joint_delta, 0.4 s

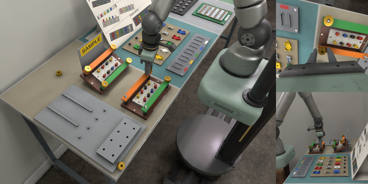R joints 7 31 50 129 -40 37 -123, 353 222 72, 0 0 -100, -26 97 0, 34. Torso joints 499. Base. Camera 18 841 755, 34 -54 -77, -84 -55 2

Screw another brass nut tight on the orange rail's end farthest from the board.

R531521540500464518357500 B500500500
